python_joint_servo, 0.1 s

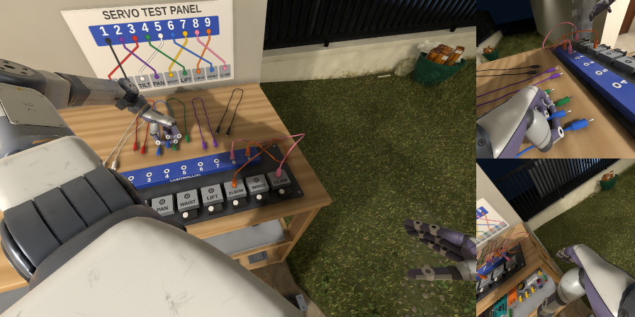R joints 14 67 -25 128 -91 40 -130, 425 -144 106, -21 82 -53, 98 15 -15, 96, tips 15 -12 123, 21 106 124, 4 106 125, -13 107 122, -28 104 102. L joints -10 94 -29 68 -22 73 100, 335 566 -4, -29 -36 -89, -78 62 0, 0, tips 18 -35 105, 19 -56 107, 6 -43 70, -10 -40 62, -21 -39 56. Torso joints 618. Base. Head 40 50. Camera 109 48 525, 49 41 -77, 64 -77 0
right.servo_j([0.243, 1.173, -0.433, 2.226, -1.589, 0.700, -2.261])
right.gripper.move(0.096)
right.move_thumb(0.015, -0.012, 0.123)
right.move_index(0.021, 0.106, 0.124)
right.move_middle(0.004, 0.106, 0.125)
right.move_ring(-0.013, 0.107, 0.122)
right.move_little(-0.028, 0.104, 0.102)
left.servo_j([-0.168, 1.642, -0.503, 1.186, -0.384, 1.275, 1.753])
left.gripper.move(0.000)
left.move_thumb(0.018, -0.035, 0.105)
left.move_index(0.019, -0.056, 0.107)
left.move_middle(0.006, -0.043, 0.070)
left.move_ring(-0.010, -0.040, 0.062)
left.move_little(-0.021, -0.039, 0.056)
torso.move(0.618)
base.move(0.000, 0.000, 0.000)
head.move(0.696, 0.874)

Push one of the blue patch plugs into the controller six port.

right.servo_j([0.241, 1.175, -0.432, 2.227, -1.587, 0.699, -2.263])
left.servo_j([-0.167, 1.684, -0.542, 1.208, -0.331, 1.265, 1.732])
left.move_thumb(0.019, -0.047, 0.099)
left.move_index(0.021, -0.043, 0.100)
left.move_middle(0.006, -0.043, 0.067)
left.move_ring(-0.010, -0.040, 0.059)
left.move_little(-0.021, -0.039, 0.055)
head.move(0.694, 0.873)
